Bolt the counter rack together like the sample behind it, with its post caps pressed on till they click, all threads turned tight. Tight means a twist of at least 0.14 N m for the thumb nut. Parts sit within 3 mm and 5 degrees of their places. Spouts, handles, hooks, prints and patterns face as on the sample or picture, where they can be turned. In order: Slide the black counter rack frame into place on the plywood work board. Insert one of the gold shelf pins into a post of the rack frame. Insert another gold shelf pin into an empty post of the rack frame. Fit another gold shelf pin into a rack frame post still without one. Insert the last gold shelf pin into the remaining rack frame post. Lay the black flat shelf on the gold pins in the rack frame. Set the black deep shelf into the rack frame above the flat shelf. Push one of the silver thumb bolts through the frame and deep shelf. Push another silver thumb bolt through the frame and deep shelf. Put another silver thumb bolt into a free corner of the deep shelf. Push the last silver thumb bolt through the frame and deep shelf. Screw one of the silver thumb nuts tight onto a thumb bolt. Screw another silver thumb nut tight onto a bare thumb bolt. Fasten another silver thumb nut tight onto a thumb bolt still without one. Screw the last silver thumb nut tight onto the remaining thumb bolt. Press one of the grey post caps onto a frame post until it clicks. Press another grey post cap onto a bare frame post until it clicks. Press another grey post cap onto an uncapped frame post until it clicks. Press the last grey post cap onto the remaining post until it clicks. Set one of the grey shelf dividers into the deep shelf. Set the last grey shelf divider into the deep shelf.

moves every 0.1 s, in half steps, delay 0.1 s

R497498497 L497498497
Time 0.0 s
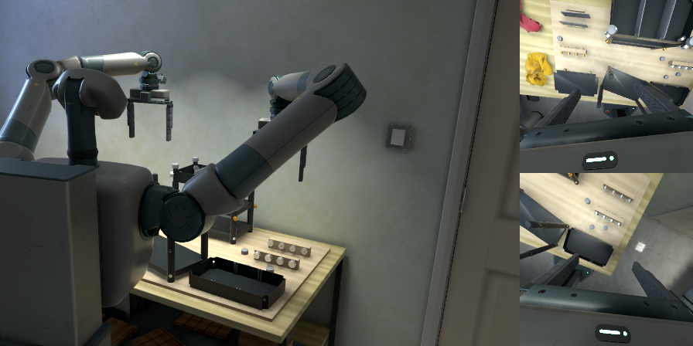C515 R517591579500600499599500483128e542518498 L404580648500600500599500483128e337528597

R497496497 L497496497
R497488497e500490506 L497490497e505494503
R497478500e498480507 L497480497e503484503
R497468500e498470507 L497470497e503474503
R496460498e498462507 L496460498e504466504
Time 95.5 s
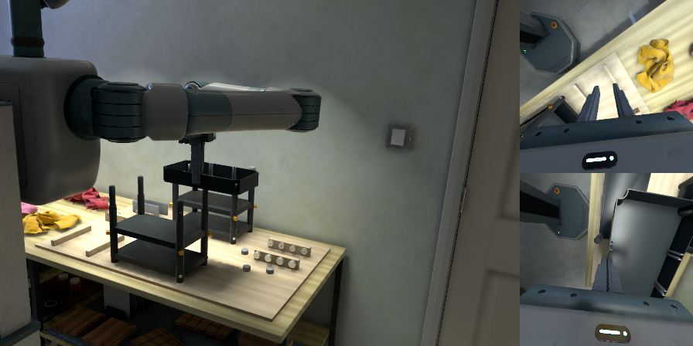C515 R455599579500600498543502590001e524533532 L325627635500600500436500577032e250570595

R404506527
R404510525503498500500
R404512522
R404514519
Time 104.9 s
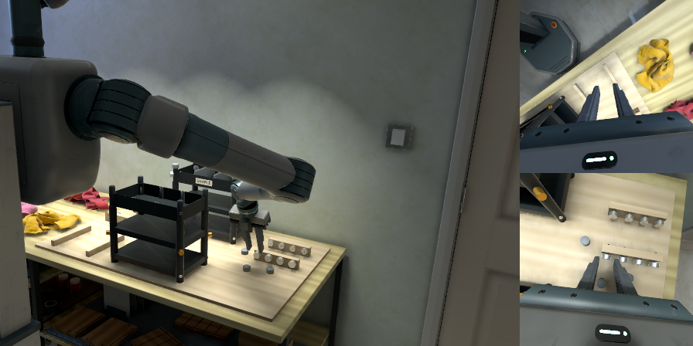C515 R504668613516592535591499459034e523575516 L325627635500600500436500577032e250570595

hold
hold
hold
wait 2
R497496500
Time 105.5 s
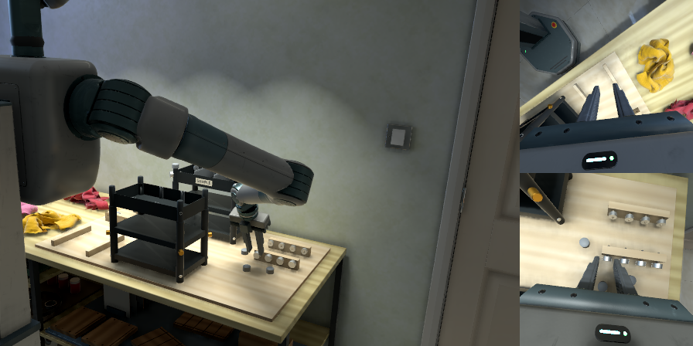C515 R504669614517592537591501458034e522576516 L325627635500600500436500577032e250570595

hold
hold
R499498499
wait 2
R503512500
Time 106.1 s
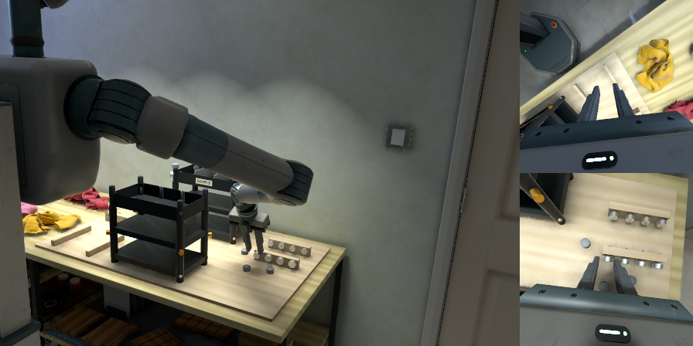C515 R503669615516592537591501458034e522576516 L325627635500600500436500577032e250570595

R505524503499500499500
R508530503
R510528505
R507518502
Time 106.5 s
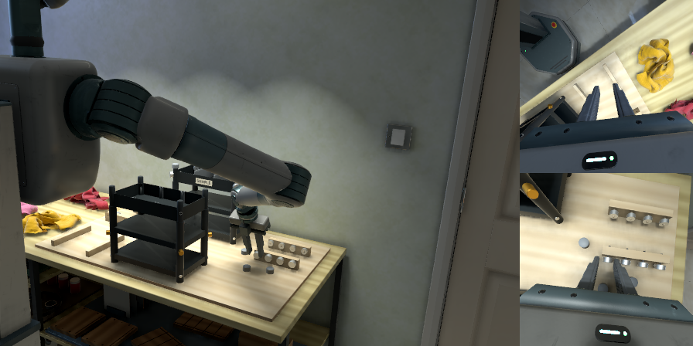C515 R504673615517592536591500458034e521578518 L325627635500600500436500577032e250570595

R500508500501500499466
R500500497
hold
hold
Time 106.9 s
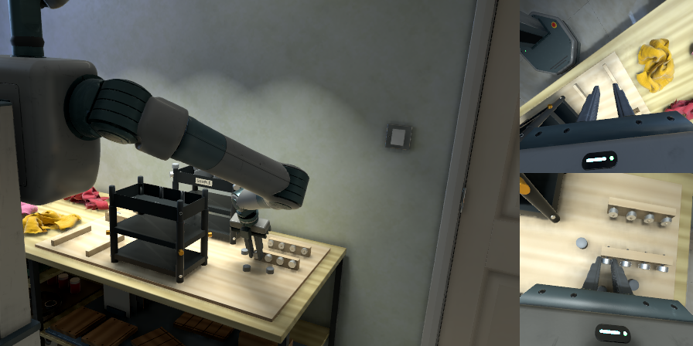C515 R505675616518592536591499458023e520579518 L325627635500600500436500577032e250570595

R499498496
R495500486
R489500472
R482502462
R480500459499498501500
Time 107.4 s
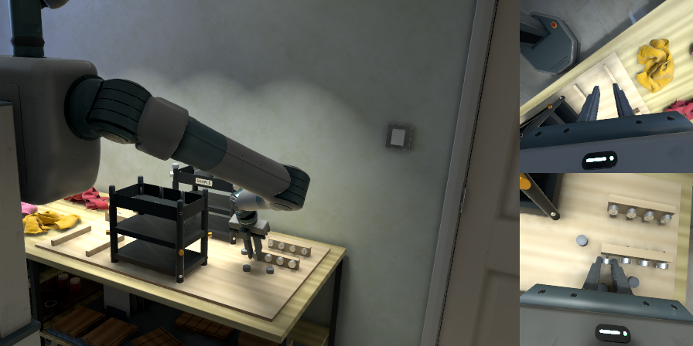C515 R504675613518591537591499458023e520579517 L325627635500600500436500577032e250570595

R480488472497484500500
R480474483493470498500e515468502
R475454496490452495500
R472440501488440495500
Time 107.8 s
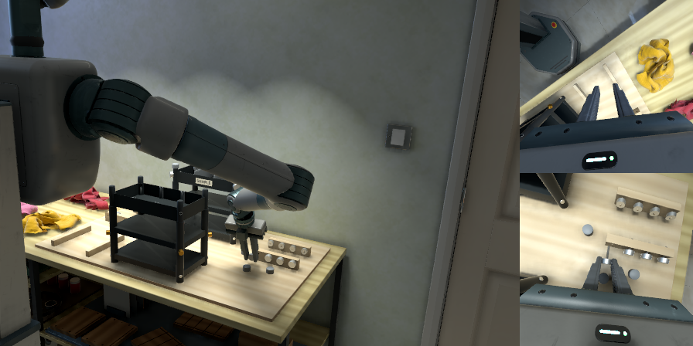C515 R500673609514592536595498468023e522578513 L325627635500600500436500577032e250570595

R469434501489432494500
R469436501489430494500
R473442500492430494500
R474446501493430495500
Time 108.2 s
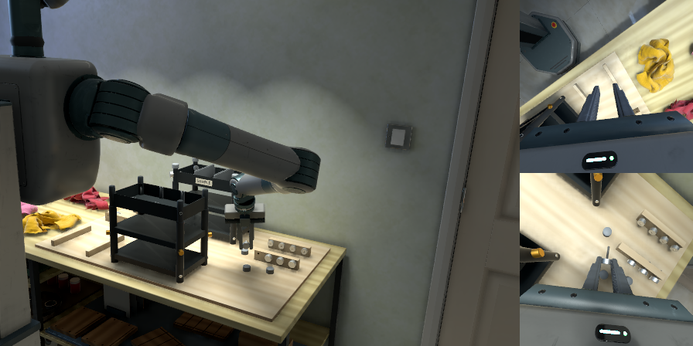C515 R495662610504594534599493509023e526568515 L325627635500600500436500577032e250570595

R477452502496430496500
R479456503499428496500e508456512
R480458502502428496500
R480460499502428496500
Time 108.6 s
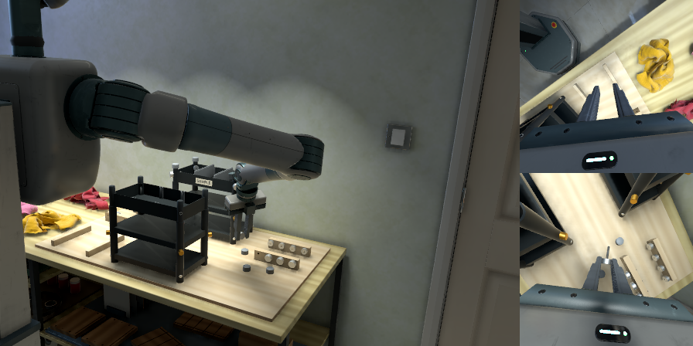C515 R491654610492595531586491550023e528560517 L325627635500600500436500577032e250570595

R479460500503428497500
R479462500506428497500
R477460502509430498500
R477458502510430499500
